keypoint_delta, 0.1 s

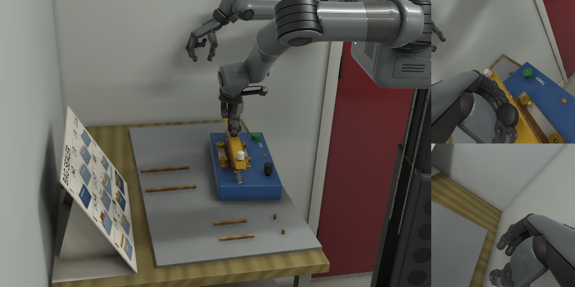R -28 558 1832, 0 100 0, -100 0 -3, 34, tips 16 22 124, 26 72 125, 6 72 125, -13 40 67. L 78 673 1509, 0 100 0, 0 0 -100, 37, tips 17 -20 123, 26 -74 125, 6 -73 125, -13 -40 66. Base. Camera 840, 1 44 90, 100 -3 0

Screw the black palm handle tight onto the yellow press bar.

R500500499504500501495500500t500500500i500501500m500501500r500500500 L500500500497500504503500495t500495499i500502500m500501499r500500500 B500500500
